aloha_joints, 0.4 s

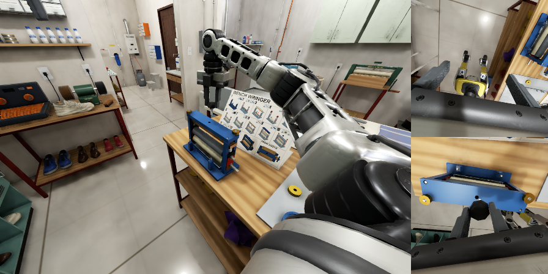R joints 101 54 -78 65 87 -111 82, 503 -423 293, 0 0 -100, -95 -32 0, 36. L joints 151 -5 -127 43 -22 113 -139, 403 15 531, 0 0 -100, 0 -100 0, 110. Torso joints 465. Base. Head -40 34. Camera 108 -57 496, 63 -53 -56, -64 -77 0
[2.631, -0.087, -2.215, 0.753, -0.385, 1.972, -2.419, 1.00, 1.761, 0.946, -1.366, 1.127, 1.520, -1.943, 1.431, 0.33, 0.465, 0.000, 0.000, 0.000, -0.698, 0.600]

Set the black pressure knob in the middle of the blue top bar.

[2.631, -0.087, -2.215, 0.754, -0.385, 1.972, -2.419, 1.00, 1.719, 0.950, -1.365, 1.145, 1.518, -1.903, 1.435, 0.27, 0.465, 0.000, 0.000, 0.000, -0.697, 0.600]
